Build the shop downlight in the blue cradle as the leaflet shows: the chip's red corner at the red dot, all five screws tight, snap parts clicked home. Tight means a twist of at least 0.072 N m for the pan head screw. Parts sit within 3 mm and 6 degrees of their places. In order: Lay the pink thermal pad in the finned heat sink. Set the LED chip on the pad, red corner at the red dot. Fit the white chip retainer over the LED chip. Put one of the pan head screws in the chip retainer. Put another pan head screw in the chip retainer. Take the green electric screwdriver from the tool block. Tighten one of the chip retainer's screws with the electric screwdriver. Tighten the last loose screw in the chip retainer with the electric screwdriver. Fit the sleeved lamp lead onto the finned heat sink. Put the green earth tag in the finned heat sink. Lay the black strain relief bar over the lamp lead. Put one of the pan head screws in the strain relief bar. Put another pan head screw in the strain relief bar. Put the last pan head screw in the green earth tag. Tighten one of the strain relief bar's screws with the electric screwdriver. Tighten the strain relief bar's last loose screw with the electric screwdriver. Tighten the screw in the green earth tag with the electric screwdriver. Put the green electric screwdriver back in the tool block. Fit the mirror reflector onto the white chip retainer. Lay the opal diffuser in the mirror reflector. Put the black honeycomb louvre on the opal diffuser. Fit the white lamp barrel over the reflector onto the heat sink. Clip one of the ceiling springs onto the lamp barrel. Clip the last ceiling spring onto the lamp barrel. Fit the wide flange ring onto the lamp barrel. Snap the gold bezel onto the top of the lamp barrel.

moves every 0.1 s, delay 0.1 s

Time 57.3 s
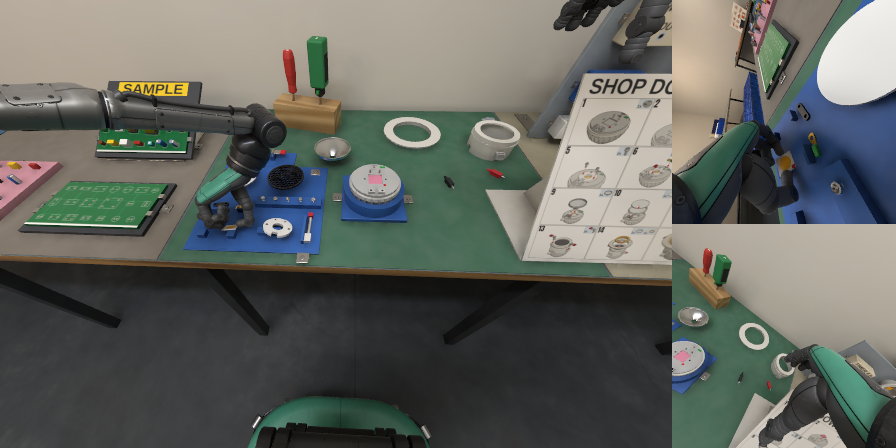C552 R574523335500600500505500600096t515488623i521606624m504606625r487607622l472604602e619509249 L445600324504588453600500508013t518473606i517434607m506456570r490460563l479461556e417521292 E503537

L500499500
L500495501m500500497r500499498l500499498
L500490503500501500500
L502485505501506499500
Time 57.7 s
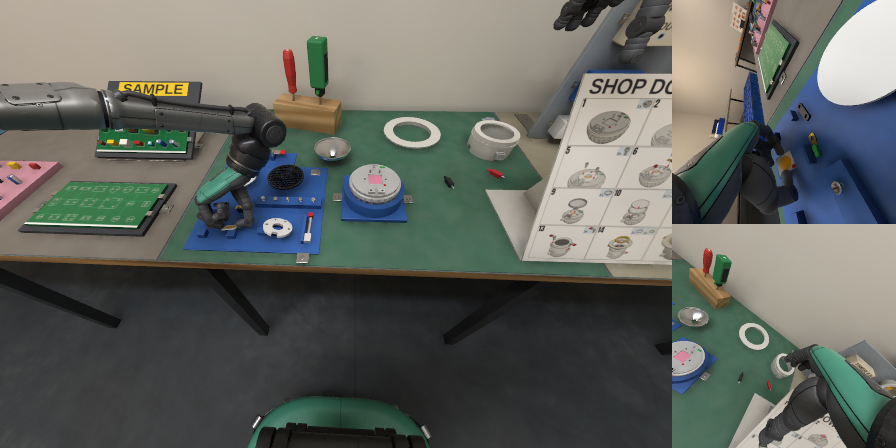C552 R574523335500600500505500600096t515488623i521606624m504606625r487607622l472604602e619509248 L445599324504588453600500508012t517473606i518434608m506456566r490460560l479460554e417521292 E503537

L504482505503511498500m500499499r499499499
L507479506504515496500
L510477506504517496500
L517480507504518496500e503484497
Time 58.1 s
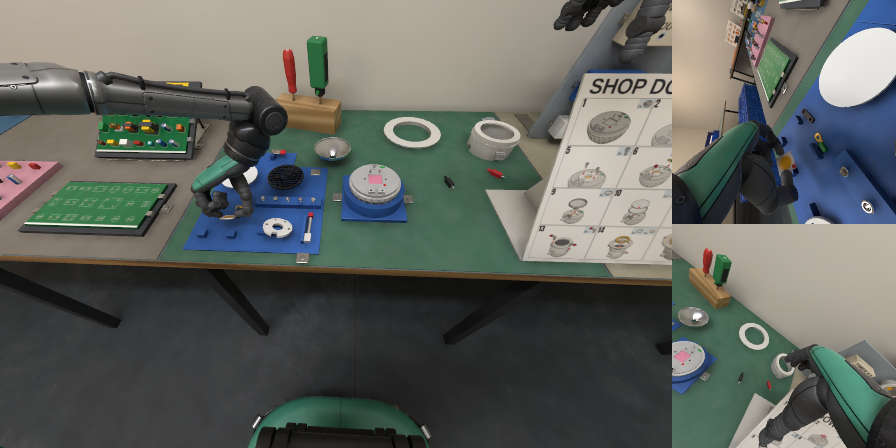C552 R574523335500600500505500600096t515488623i521606624m504606625r487607622l472604602e619509248 L447593327500589455600497495013t517473606i518434608m506456565r490459559l478459553e416517291 E503537

L524485508504519496500e510485500
L530490509504519496500
L533492509505519495500
L534493508505519495500
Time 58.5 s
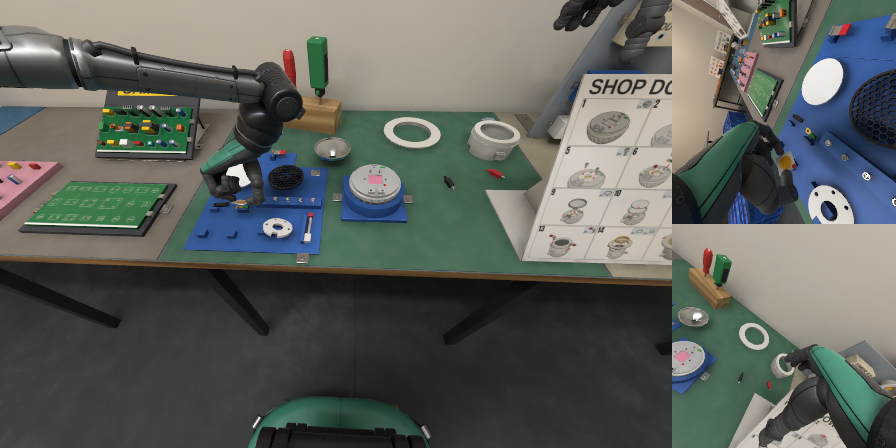C552 R574523336500600500505500600096t515488623i521606624m504606625r487607622l472604602e619509249 L455587330495592461595493469013t517473606i518434608m506455565r490458559l478459553e419512291 E503537

L534493508505519495500
L534493508505519496500
L535493508505519496500
L534493509505518495500e514494502
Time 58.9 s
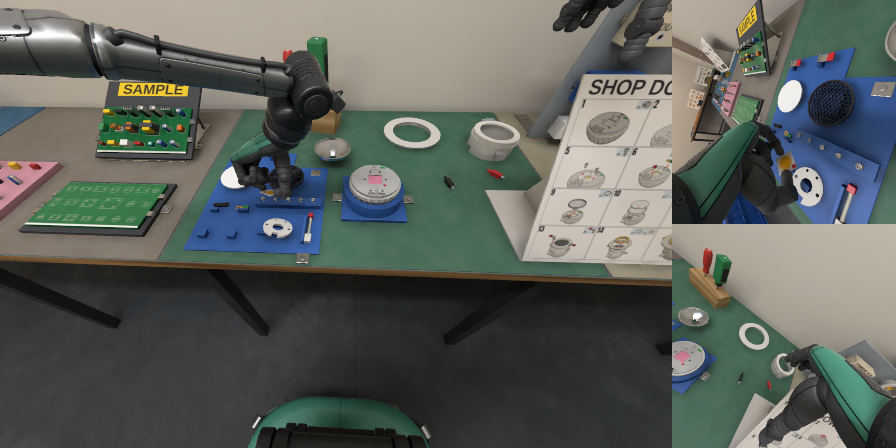C552 R574523336500600500505500600096t515488623i521606624m504606625r487607622l472604602e619509249 L469584334491595469583490445013t517473606i518434608m506455565r490458559l478459553e424510292 E503537

L534493509504518495500e513494501
L533493509504519495500e512495501
L533494508505519495500
L533493508505519495500
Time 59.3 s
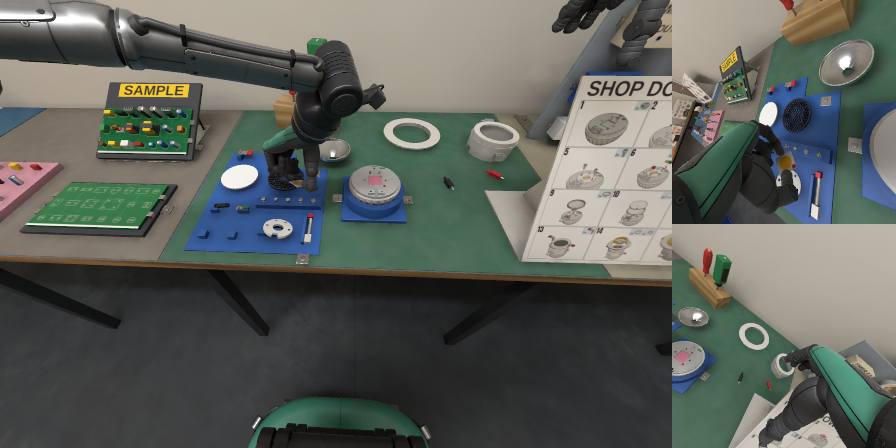C552 R574523336500600500505500600096t515488623i521606624m504606625r487607622l472604602e619509249 L483582338490597477565489425013t517473606i518434608m506455565r490458559l478459553e430508293 E503537

L534493508505518495500
L533493508505518496500
L533493508505519495500
L533493509505519495500e508498501
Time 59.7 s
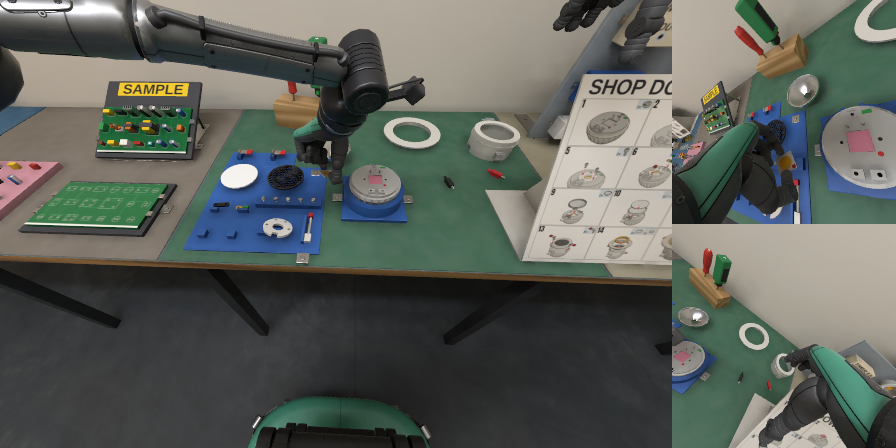C552 R574523336500600500505500600096t515488623i521606624m504606625r487607622l472604602e619509249 L498579342491599487539491408013t517473606i518434608m506455565r490458559l478459553e435508294 E503537

L533495509505519495500e509498501
L532499509505518495500
L530506507504517495500
L524512507504515496500
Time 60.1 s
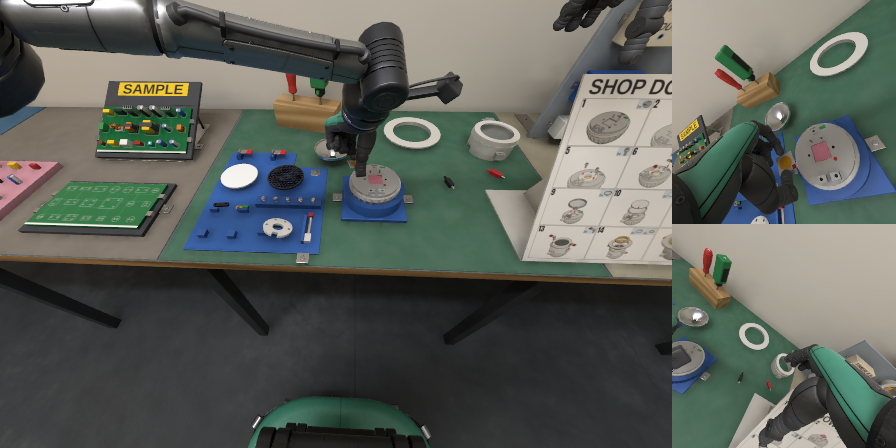C552 R574523336500600500505500600096t515488623i521606624m504606625r487607622l472604602e619509249 L512578346495600494514495401013t517473606i518434608m506455565r490458559l478459553e439509295 E503537

L518515506503512497500t500499499i501505497
L513516504503509497500
L510513503502507498500
L506508501501504499500
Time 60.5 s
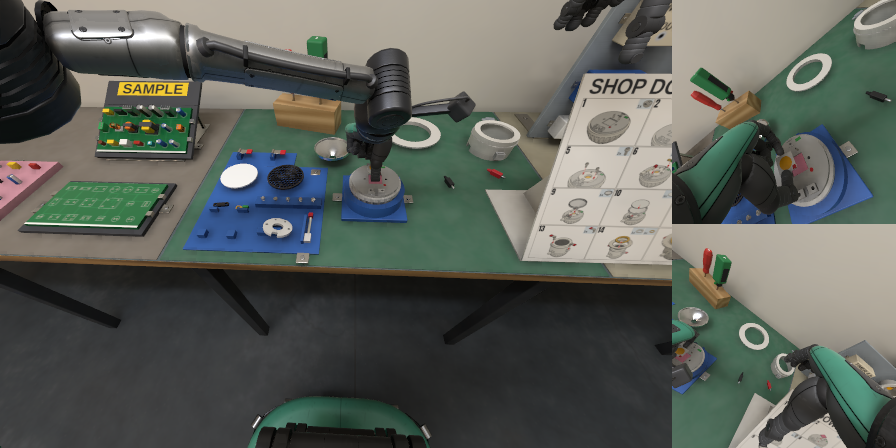C552 R574523335500600500505500600096t515488623i521606624m504606625r487607622l472604602e619509248 L519584349499600499497499400013t518473607i518435607m506455565r490458559l478459553e440513296 E503537

hold
L500500500500500499500
hold
hold
